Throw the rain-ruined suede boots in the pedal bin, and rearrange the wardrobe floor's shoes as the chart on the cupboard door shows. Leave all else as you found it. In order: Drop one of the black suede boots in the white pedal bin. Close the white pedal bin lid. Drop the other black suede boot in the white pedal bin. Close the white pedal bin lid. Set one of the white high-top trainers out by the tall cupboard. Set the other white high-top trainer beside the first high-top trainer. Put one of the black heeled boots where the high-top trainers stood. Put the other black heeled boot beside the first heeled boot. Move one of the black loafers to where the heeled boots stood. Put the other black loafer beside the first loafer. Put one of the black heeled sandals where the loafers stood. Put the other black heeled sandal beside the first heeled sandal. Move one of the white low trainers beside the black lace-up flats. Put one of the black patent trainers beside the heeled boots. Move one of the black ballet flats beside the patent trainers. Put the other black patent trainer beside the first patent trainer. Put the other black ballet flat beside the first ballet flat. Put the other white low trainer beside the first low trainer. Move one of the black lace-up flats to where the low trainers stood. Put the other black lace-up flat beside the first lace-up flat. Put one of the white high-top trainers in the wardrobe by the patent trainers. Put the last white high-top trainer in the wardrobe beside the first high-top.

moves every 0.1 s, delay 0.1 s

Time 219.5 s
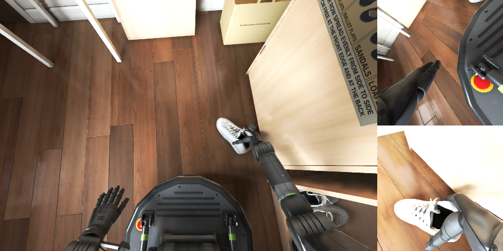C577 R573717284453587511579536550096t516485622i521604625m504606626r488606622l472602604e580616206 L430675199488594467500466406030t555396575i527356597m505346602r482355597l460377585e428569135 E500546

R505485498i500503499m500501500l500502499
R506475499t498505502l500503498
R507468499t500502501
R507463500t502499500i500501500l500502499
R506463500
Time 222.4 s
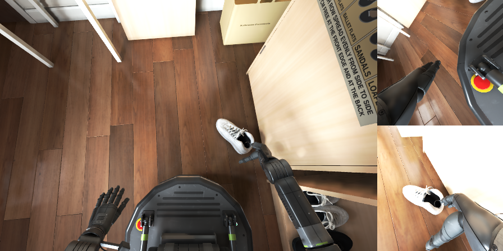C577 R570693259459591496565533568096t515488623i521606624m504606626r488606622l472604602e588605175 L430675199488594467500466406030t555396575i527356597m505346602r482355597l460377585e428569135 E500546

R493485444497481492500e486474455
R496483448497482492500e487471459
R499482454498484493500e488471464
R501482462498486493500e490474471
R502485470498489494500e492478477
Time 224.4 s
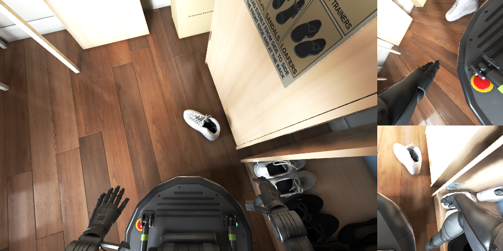C577 R569680220486596475535528589096t515488623i521606624m504606626r488606622l472604602e576584149 L430675199488594467500466406030t555396575i527356597m505346602r482355597l460377585e426569134 E500546

B472446427
B474450432
B477456439
B481463451
B487473464
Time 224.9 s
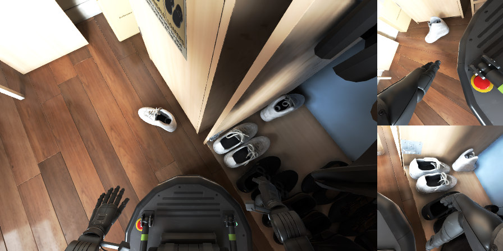C576 R568681221485596476534528590096t515488623i521606624m504606626r488606622l472604602e576584148 L429675199487593467500467406030t555396575i527356597m505346602r482355597l460377585e426569135 E500546

B492483478
hold
hold
hold
hold
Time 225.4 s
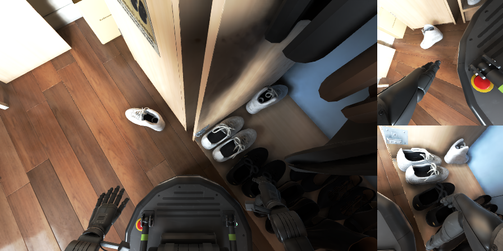C576 R569680220486596475535528590096t515488623i521606624m504606626r488606622l472604602e579584145 L430675199488594467500466406030t555396575i527356597m505346602r482355597l460377585e428569135 E500546

hold
hold
hold
hold
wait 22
R501499502
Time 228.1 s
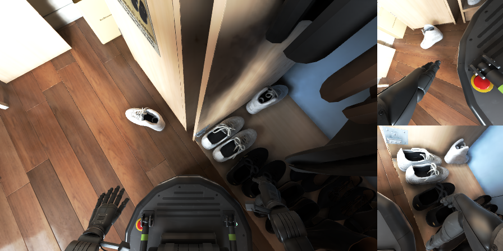C576 R569681220486596475535528590096t515488623i521606624m504606626r488606622l472604602e579584145 L430675199488594467500467406030t555396575i527356597m505346602r482355597l460377585e428569135 E500546

R503499507500498500500e501504503
R508498517501496499500e503509508
R513496528502493499500e505514513
R518493539504490499500e507519519
R521489548505488500500e509522524
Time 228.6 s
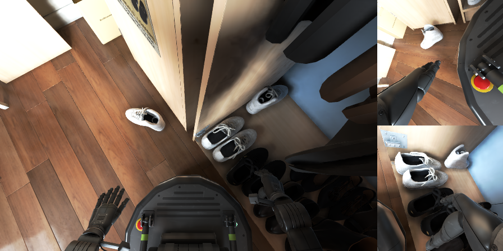C576 R574679232489597477526525593096t515488623i521606624m504606626r488606622l472604602e581590151 L430675199488594467500466406030t555396575i527356597m505346602r482355597l460377585e428569135 E500546

R522483556507486500500e510524529
R521476560509484500500e510523532
R520471561510482500500e510522533
R518467557512482499500e510519532
R515466551513484499500e509515529
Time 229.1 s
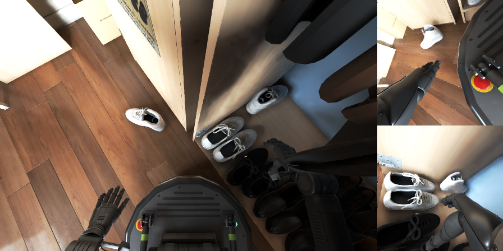C576 R584668260494599489500511599096t515488623i521606624m504606626r488606622l472604602e585600164 L430675199488594467500466406030t555396575i527356597m505346602r482355597l460377585e428570135 E500546

R511468542512486499500e507512525
R509473532510489499500e505508520
R506482520507493499500e503505513
R502491509e501502506
R500497502e500501501
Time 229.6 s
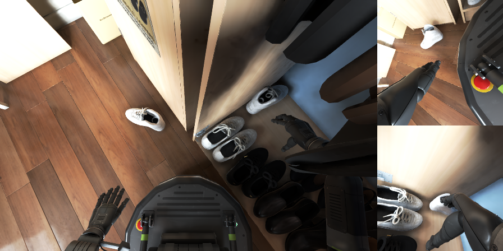C577 R589655278496600505480494598096t515488623i521606624m504606626r488606622l472604602e589605176 L430675199488594467500466406030t555396575i527356597m505346602r482355597l460377585e428569135 E500546

hold
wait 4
R499499499
hold
hold
hold
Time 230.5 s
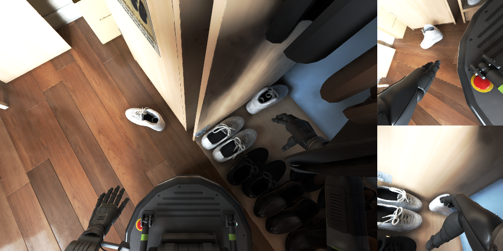C577 R589654278496600505480494598096t515488623i521606624m504606626r488606622l472604602e589605176 L430675199488594467500466406030t555396575i527356597m505346602r482355597l460377585e428569135 E500546

R502504509501497499500
R504509519501494498500
R506512528501493498500
R507512532502492498500
R510512538503491497500e513505539
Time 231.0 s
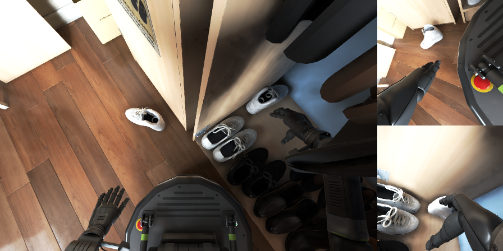C577 R591659287498600506472493596096t515488623i521606624m504606626r488606622l472604602e592607183 L430675199488594467500466406030t555396575i527356597m505346602r482355597l460377585e428569135 E500546

R513513543503490496500e512504544
R515512547504489495500e512501548
R516509547505490494500
R515509544504491495500
R513510539503492495500
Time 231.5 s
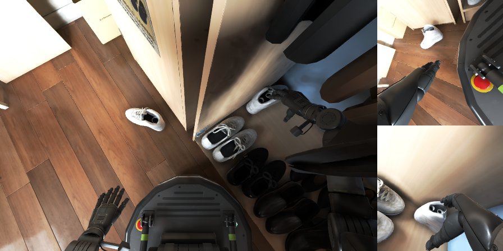C577 R598665311504599513454490588096t515488623i521606624m504606626r488606622l472604602e599608207 L430675199488593467500466406030t555396575i527356597m505346602r482355597l460377585e428569135 E500546

R511510533503494496500
R507510526503495497500
R504511520502497497500
R501511514502498498500
R499507507501499499500
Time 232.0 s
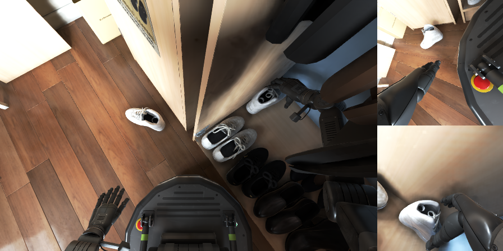C577 R603672326509598517445490583096t515488623i521606624m504606626r488606622l472604602e598606226 L430675199488593467500466406030t555396575i527356597m505346602r482355597l460377585e428569135 E500546

hold
hold
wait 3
R501498499
hold
hold
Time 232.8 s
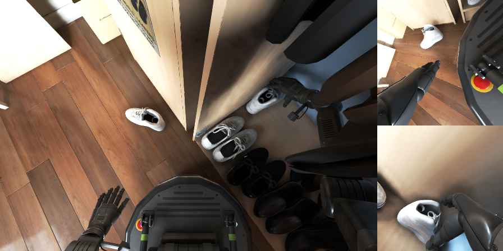C577 R603673327509598518444490583096t515488623i521606624m504606626r488606622l472604602e597606229 L430675199488593467500466406030t555396575i527356597m505346602r482355597l460377585e428569135 E500546

hold
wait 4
R500505500500502500500
R500512500501504500500
R500518500501504500500
R500522501500503500500
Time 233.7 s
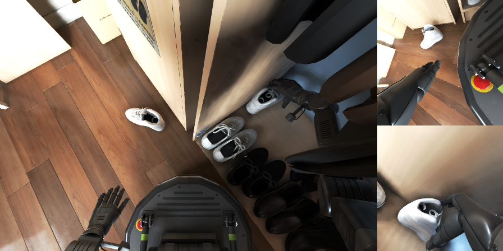C577 R603677327509598518447489584096t515488623i521607624m504606626r488606622l472604602e596607229 L430675199488593467500466406030t555396575i527356597m505346602r482355597l460377585e428569135 E500546

R501527501
R501528500i501494502
R499526499i501494503
R499521498t500507501i502491503m500497499r500498500l500498501
R499515497t500509501i502492503m500496499r500495500l500497502
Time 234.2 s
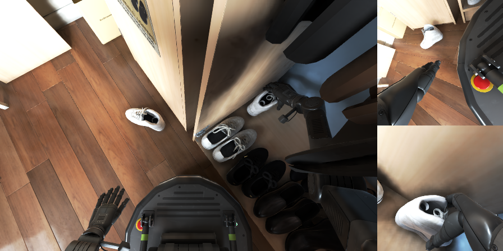C576 R604687330508598519450487586096t515488623i519609623m504605626r488606622l472604602e591607237 L430675199488594467500466406030t555396575i527356597m505346602r482355597l460377585e428570135 E500546

Rt500508501i501498501m500496499
Rt500501501m500495500r500496500
Rm500494500r500496500l500497502
Rt500499500r500496500l500496502
Rt500511502i501494502m500496501r500498500l500497501
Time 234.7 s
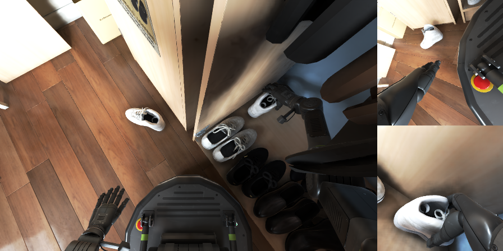C577 R604689329509598519449488585096t515491624i520608623m504602625r488599622l472600605e590606239 L430675199488593467500466406030t555396575i527356597m505346602r482355597l460377585e428569135 E500546

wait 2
Rt501506501i501496502r500499500
Rt501507501m500495501l500500501
Rt500508501i501494502
R499504497t500509501m500495500
Rt500511501i501492502m500495500
